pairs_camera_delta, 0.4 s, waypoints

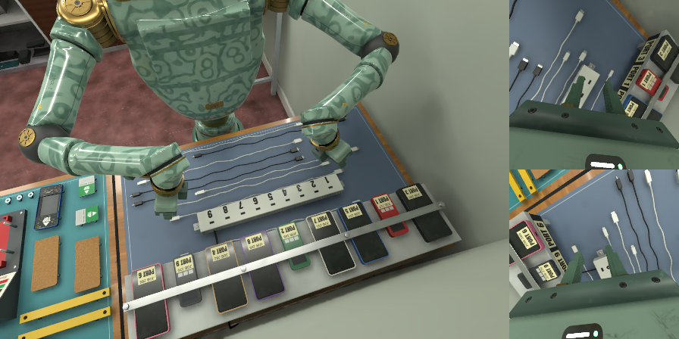R -227 99 697, -24 54 81, -9 -84 53, 41. L 236 -29 766, 44 37 81, 57 59 -58, 36. Base. Camera 832, -1 -47 -88

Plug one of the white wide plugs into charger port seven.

R: position x=+19 y=+19 z=+19 rotation rx=-4.8 ry=-20.8 rz=-15.1 | L: position x=+15 y=+19 z=+18 rotation rx=+7.8 ry=+17.4 rz=+17.4 | base forward=+0 left=+0 turn_left=+0.0
